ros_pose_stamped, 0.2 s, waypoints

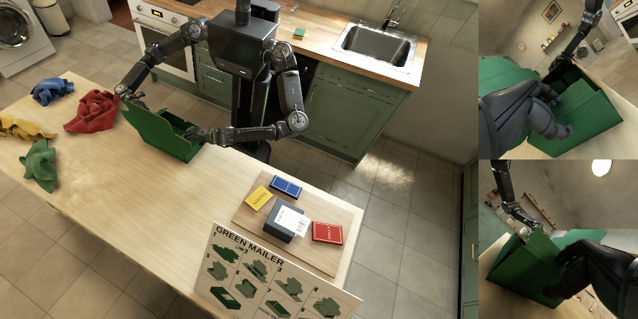R 482 -257 892, 27 75 -61, 20 58 79, 50, tips 13 8 105, 18 70 105, 4 70 106, -10 70 102, -23 71 92. L 490 9 896, 3 -40 -91, -7 91 -41, 44, tips 12 -11 104, 17 -68 105, 4 -68 106, -10 -68 102, -23 -69 92. Base. Camera 1068 487 1769, -54 -24 -81, -46 88 5
right_pose: {position: {x: 0.4824, y: -0.2570, z: 0.8924}, orientation: {x: 0.152, y: 0.885, z: 0.434, w: 0.075}}
right_gripper: {position: 0.0497}
right_thumb: {thumb_x: 0.0127, thumb_y: 0.0080, thumb_z: 0.1046}
right_index: {index_x: 0.0178, index_y: 0.0703, index_z: 0.1054}
right_middle: {middle_x: 0.0035, middle_y: 0.0703, middle_z: 0.1055}
right_ring: {ring_x: -0.0102, ring_y: 0.0700, ring_z: 0.1020}
right_little: {little_x: -0.0230, little_y: 0.0713, little_z: 0.0917}
left_pose: {position: {x: 0.4901, y: 0.0089, z: 0.8957}, orientation: {x: -0.036, y: 0.978, z: -0.207, w: 0.008}}
left_gripper: {position: 0.0440}
left_thumb: {thumb_x: 0.0124, thumb_y: -0.0113, thumb_z: 0.1039}
left_index: {index_x: 0.0174, index_y: -0.0680, index_z: 0.1050}
left_middle: {middle_x: 0.0036, middle_y: -0.0678, middle_z: 0.1056}
left_ring: {ring_x: -0.0101, ring_y: -0.0679, ring_z: 0.1023}
left_little: {little_x: -0.0230, little_y: -0.0694, little_z: 0.0919}
base: {forward: 0.0000, left: 0.0000, turn_left: 0.000}

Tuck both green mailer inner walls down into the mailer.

right_pose: {position: {x: 0.4827, y: -0.2378, z: 0.8975}, orientation: {x: 0.113, y: 0.919, z: 0.375, w: 0.046}}
right_gripper: {position: 0.0271}
right_thumb: {thumb_x: 0.0142, thumb_y: 0.0301, thumb_z: 0.1006}
right_index: {index_x: 0.0173, index_y: 0.0595, index_z: 0.1038}
right_middle: {middle_x: 0.0035, middle_y: 0.0646, middle_z: 0.1040}
right_ring: {ring_x: -0.0102, ring_y: 0.0680, ring_z: 0.1020}
right_little: {little_x: -0.0226, little_y: 0.0694, little_z: 0.0915}
left_pose: {position: {x: 0.4903, y: 0.0089, z: 0.8950}, orientation: {x: -0.036, y: 0.978, z: -0.207, w: 0.008}}
left_gripper: {position: 0.0439}
left_thumb: {thumb_x: 0.0125, thumb_y: -0.0114, thumb_z: 0.1039}
left_index: {index_x: 0.0174, index_y: -0.0679, index_z: 0.1050}
left_middle: {middle_x: 0.0026, middle_y: -0.0678, middle_z: 0.1056}
left_ring: {ring_x: -0.0101, ring_y: -0.0676, ring_z: 0.1022}
left_little: {little_x: -0.0229, little_y: -0.0696, little_z: 0.0919}
base: {forward: 0.0000, left: -0.0001, turn_left: 0.000}
